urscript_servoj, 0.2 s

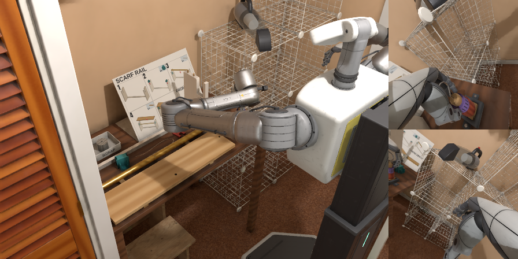R joints 34 139 -81 131 -29 5 134, 355 -511 240, 0 0 -100, 100 0 0, 104, tips 9 -10 133, 25 112 135, 7 113 135, -11 113 131. L joints 69 30 -82 119 35 -74 75, 534 -93 117, -1 0 -100, -82 57 1, 37, tips 14 -24 134, 25 -78 136, 6 -78 135, -11 -78 132. Torso joints 710. Base. Camera -406 933 1107, 61 -49 -63, -63 -77 -1
servoj([0.5992, 2.4204, -1.4198, 2.2855, -0.4996, 0.0826, 2.3443]) # right
rq_move(0) # right
set_thumb([0.009, -0.010, 0.133]) # right
set_index([0.025, 0.112, 0.135]) # right
set_middle([0.007, 0.113, 0.135]) # right
set_ring([-0.011, 0.113, 0.131]) # right
servoj([1.2047, 0.5181, -1.4280, 2.0785, 0.6022, -1.2859, 1.3053]) # left
rq_move(163) # left
set_thumb([0.014, -0.024, 0.134]) # left
set_index([0.025, -0.078, 0.136]) # left
set_middle([0.006, -0.078, 0.135]) # left
set_ring([-0.011, -0.078, 0.132]) # left
set_torso([0.710])
set_base([0.000, 0.000, 0.0000])

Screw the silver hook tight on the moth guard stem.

servoj([0.5946, 2.4226, -1.4140, 2.2874, -0.4987, 0.0821, 2.3465]) # right
servoj([1.2067, 0.3980, -1.4287, 2.0569, 0.5534, -1.6384, 1.7022]) # left
rq_move(162) # left
set_index([0.025, -0.077, 0.136]) # left
set_base([0.000, 0.000, 0.0001])
